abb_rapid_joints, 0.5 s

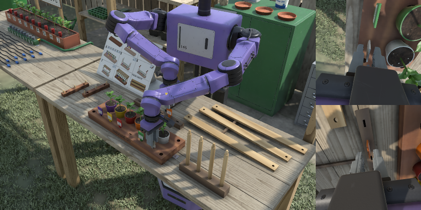R joints 107 17 65 113 -60 -78 33, 370 0 106, -1 0 -100, 98 -18 0, 22. L joints 87 11 77 57 -57 -93 -26, 609 57 81, 0 -1 -100, -99 17 0, 22. Torso joints 812. Base. Camera 1463 633 1008, -68 -44 -58, -54 84 -1
T_ROB_R: MoveAbsJ [106.7,17.3,65.2,113.3,-59.8,-78.2,33.0], vmax, fine, tool0;
T_ROB_R: g_MoveTo 21.9;
T_ROB_L: MoveAbsJ [87.5,10.9,77.5,56.9,-56.9,-92.6,-26.4], vmax, fine, tool0;
T_ROB_L: g_MoveTo 21.9;
Set_torso [811.6];
Set_base [0.0,0.0,0.0];

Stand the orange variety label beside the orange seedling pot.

T_ROB_R: MoveAbsJ [103.3,16.3,63.3,112.0,-64.5,-75.9,33.1], vmax, fine, tool0;
T_ROB_L: MoveAbsJ [90.6,11.9,77.5,59.0,-54.0,-95.2,-24.7], vmax, fine, tool0;
